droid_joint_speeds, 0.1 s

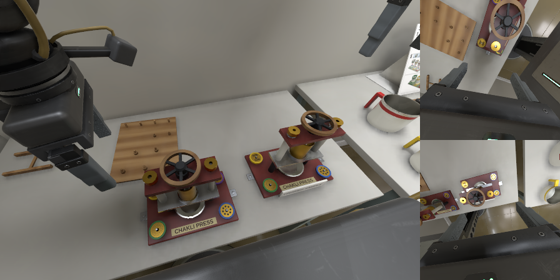R joints -1 146 20 108 -80 58 124, 357 -426 410, 0 0 -100, 0 -100 0, 110. L joints 142 21 -89 132 -66 48 -48, 307 108 321, 0 -1 -100, -99 -17 0, 96. Torso joints 667. Base. Camera 124 -17 537, 61 -15 -78, -24 -97 0

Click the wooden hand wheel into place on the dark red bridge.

[0.01, 0.00, 0.01, 0.02, 0.00, 0.01, 0.02, 0.00, -0.03, 0.07, 0.00, 0.10, 0.01, -0.04, 0.03, 0.13, 0.000, 0.000, 0.000, 0.00]
